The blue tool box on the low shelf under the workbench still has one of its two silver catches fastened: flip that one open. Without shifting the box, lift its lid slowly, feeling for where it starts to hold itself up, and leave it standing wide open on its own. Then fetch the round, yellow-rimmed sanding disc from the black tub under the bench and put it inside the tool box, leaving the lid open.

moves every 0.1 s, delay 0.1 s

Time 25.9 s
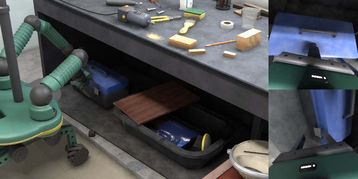C530 R438832807540585536563447556071e433729723 L432818847548581533556500417000e359706790

R500507498
R498505497
R496505496500500500500
R494505495500500499497
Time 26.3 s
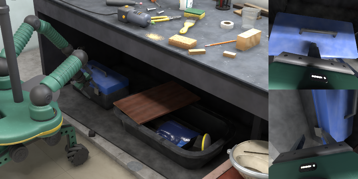C530 R439833807541584537562445556072e433730723 L432818847548581533556500417000e359706790

R492506493501500498500
R490507491503500498500
R492508492504500496500
R494509494505500494500
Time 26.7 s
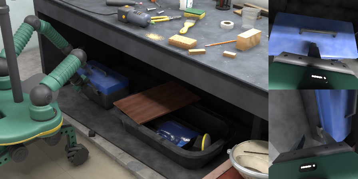C530 R436835805546578542558438552069e430729725 L432818847548581533556500417000e359707790

R494511494507500492500
R494512494508500491500
R495513496508500490500
R496514497508500490500
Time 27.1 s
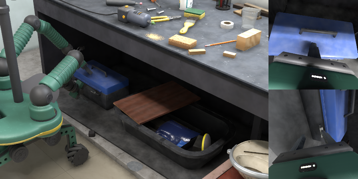C530 R434839802555568549550426545069e426732727 L432818847548581533556500417000e359706790

R498514498508500491500 L499510499
R499514499508500492500 L499508499
R498512499507500493500 L498504498
R497508496505500494500 L496500497
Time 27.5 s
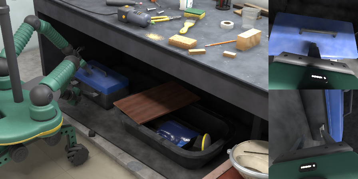C530 R433845802563553557539415535069e420742731 L432818847548581533556500417000e359706790

R495503490e500508500 L493494493500501501500
R495497483500500501500e508496497 L490489490502502501510
R498490474498500506500e517480493 L487487488506503500507
R502486466495500510500e523466488 L485492486509505500503
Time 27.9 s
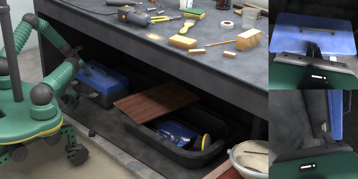C530 R431846796564550558538414533069e419746732 L429816844548581534554502416008e356703789

R506481459493500513500e532455479 L485497486512508500500
R510478455492499515500 L486500486514510500506
R510478455491497514500 L486502486515510500500e475507514
R509479457491495512500 L486503486515511499505e478510514
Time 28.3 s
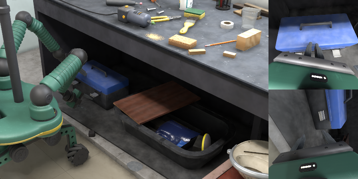C530 R433838779552567553553426542069e432728723 L423815838553574542544518412014e347700790

R508480461491491510500 L486502486515511499500e483510512
R507481464491488507500 L488502485515510499504e489511510
R505482466491485505500 L489503487516509500500e494513510
R504483467491483505500 L490505489516509501500e499516510
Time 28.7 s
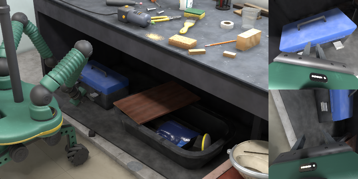C530 R436830763535579550554439558069e441709707 L417817832560563549531538413023e340704795

R504483467492483504500 L494505491517508501500e506517510
R504483467492483504500e500471458 L497505494517507501500
R504484467492482504500e499474456 L500506497518505502500
R504484468492483504500e495476459 L501506498518504503500
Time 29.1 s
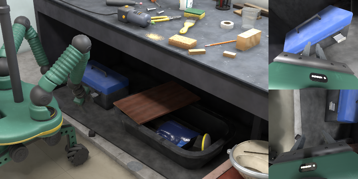C530 R438823749518586547540450577069e442695689 L415820829566551556520559422023e341711799

R504485470492485504500e490479468 L502507498518504503500
R503486475494487503500 L502507499518504503500
R502490483496490503500 L502507499518504503500
R501494489497494502500 L502506498519504503500
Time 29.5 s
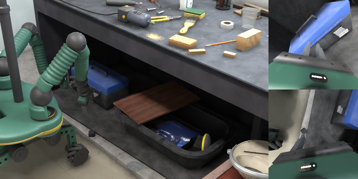C530 R439817737504591540524460589069e437685674 L416823828568536564512581442023e351725802

R501497495 L503506498519504502500
L503507498518504502500
L503507497518504503500
L503506498518504503500
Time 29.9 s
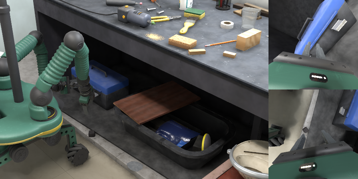C530 R439817735502592539522462590069e435684674 L417826827571522567507592462023e357735802

L504506500518504502500e512532497
Re501501500 L506506502518503502500e510530496
L507505503516502502500
R500498499 L507504505513501502500
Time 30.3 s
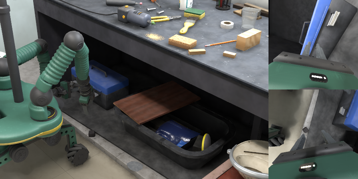C530 R439817735502592539523462590069e435684674 L420830828574505567502600490023e364750800

L506503505509501501500
L505501504506500501500
hold
hold
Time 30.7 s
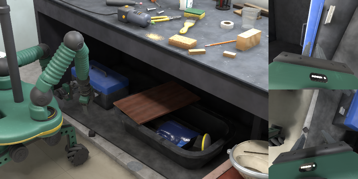C530 R439816735502592539523462590069e435684674 L422831829574500567500600500023e366755799

hold
R500499500
hold
R500500501
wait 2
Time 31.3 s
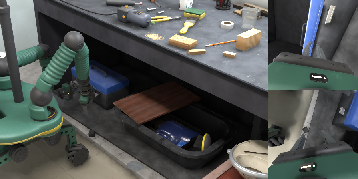C530 R439817735502592539522462590069e435684674 L422831829574500567500600500023e366755799

hold
L501498501
L503498503
L506498505
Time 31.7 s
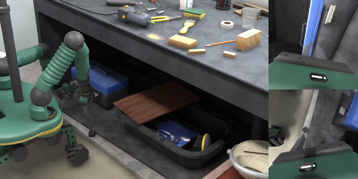C530 R439817736502592539522462590069e435684674 L422831830574500567500600500023e366755799

L508498507
L509496508
L508494508
L507489507
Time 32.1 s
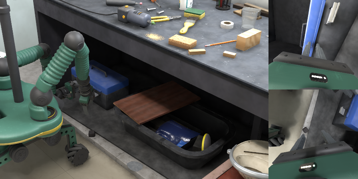C530 R439817736502592539523462590069e435684674 L425830833574500567500600500023e367754799

L505485505
L504480503
L504476503
L504475503e497480501
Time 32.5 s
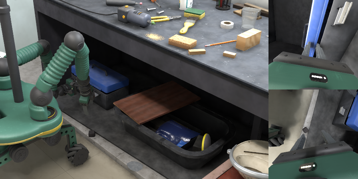C530 R439817736502592539523462590069e435684674 L427824835574501567500600500023e367748799

L505476504e496481501
L506476505
L506476506
L507477507
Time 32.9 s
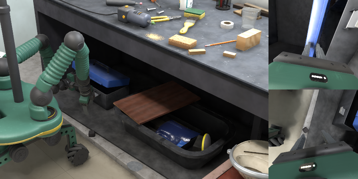C530 R439817736502592539523462590069e436684674 L430814837574501567500600499023e366737798

L508478507
L508479507
L509479508
L510480509
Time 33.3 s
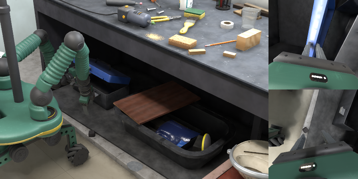C530 R439817736502592539523462590069e436684674 L433807840574500567500600500023e366731797

L510480509
L510481510
L511482510
L512482510e497491498
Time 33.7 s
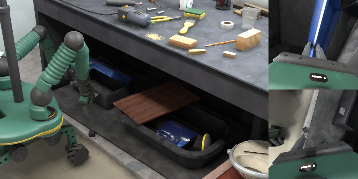C530 R439817736502592539523462590069e436684674 L438799844574500567500600500023e365723795

L512483511500500500497
L512483511
L512484512500500500497
L512485512
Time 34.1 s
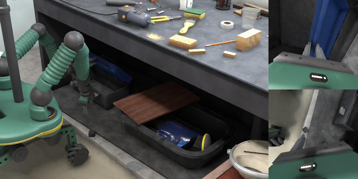C530 R439817736502592539523462590069e435684674 L443792849574501567500600500019e365719794

L513486511500500500497
L514487512499500501500
L514488512498500502497
L514489512498500503500
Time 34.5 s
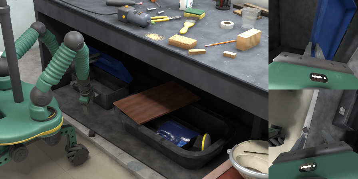C530 R439817736502592539522462590069e435684674 L449787855574503567498600498015e365716792

L514490512498500503500
L514491512497500502500
L514492512497500502500
L515493513498500503497
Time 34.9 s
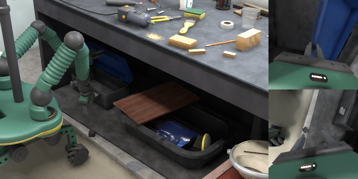C530 R439817736502592539523462590069e435684674 L455784860574508567494600494015e366715791

L515494513498500503500
L515494513498500503500e502505502
L515495513498501503500e502506502
L515497513498501502500e505508501
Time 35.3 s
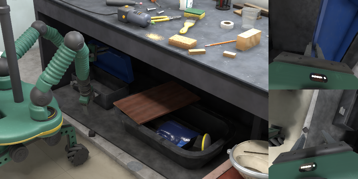C530 R439817736502592539523462590069e435684674 L461782866573514567490599491014e367715790

L515498512498500502500e507509500
L514499511498500503500e507510501
L513499511498500503500
L512500509498500502500
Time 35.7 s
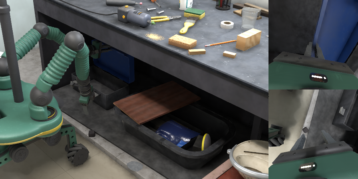C530 R439817736502592539522462590069e436684674 L468781872573519566486598487014e369718790

L511500508499500502500
L510501508499500502497
L510501508499500501500
L509501507499501501500
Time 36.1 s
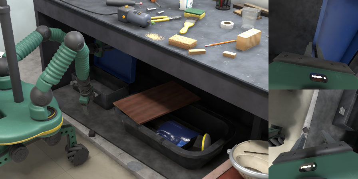C530 R439817736502592539523462590069e436684674 L473782877572523566483597484013e373724790

L509502506499501502500
L507501505499500502500
L505501503499500501505
hold
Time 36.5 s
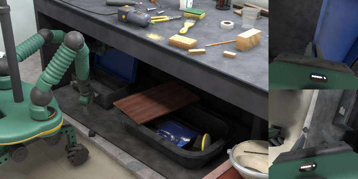C530 R439817736502592539523462590069e436684674 L476783879572526565480596482018e375728790

L500500500
hold
L499499499500500500514
L497497497
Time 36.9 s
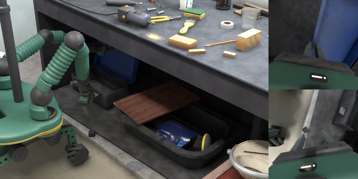C530 R439817736502592539523462590069e436684674 L477784879572526565480596482024e375729791

L493495493500500500505
L486494487
L481493481498499499500
L476495474495498499500
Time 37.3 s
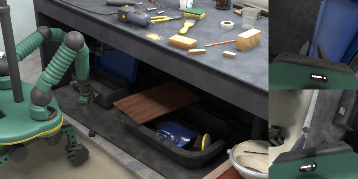C530 R439817736502592539523462590069e436684674 L472782875572527565481596482036e373723790

L471497468493497498500e483465492
L468500463490496498500
L467503459486495497500
L467504457485495497500
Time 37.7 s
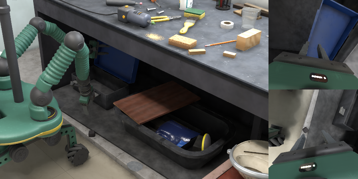C530 R439817736502592539523462590069e435684674 L460782861569532564485594469036e366708786

L466505456485495497500
L466505456485494496500e480474487
L467505456484494496500
L470505460484493497500
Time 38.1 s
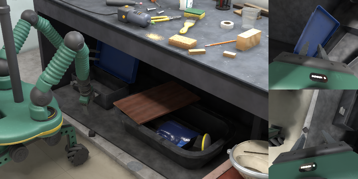C530 R439817736502592539523462590069e436684674 L443785840566544561494584446036e356692778

L474505464485492497500
L479506470486491496500
L484506476486489496503
L488505480485487497500
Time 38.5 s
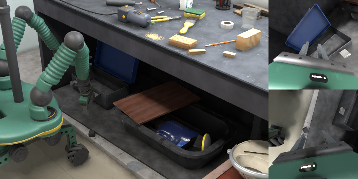C530 R439817736502592539523462590069e436684674 L435787828561552560505573431036e353687773

L491505482486487497500
L492504484487487497500
L491505484486486497500
L491505483486486497500
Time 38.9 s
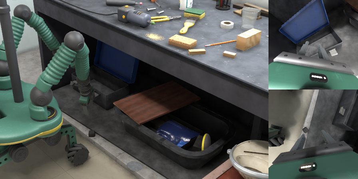C530 R439817736502592539523462590069e436684674 L431790821552561559523557421039e353684767

L492505483487487497503
L493504485488488497500
L493503488490490498500e498497495
L495502491493493498500
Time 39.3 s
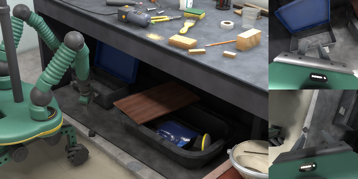C530 R439817736502592539523462590069e435684674 L427793814544571555542538418042e353681762

L497501494495495499500
hold
hold
hold
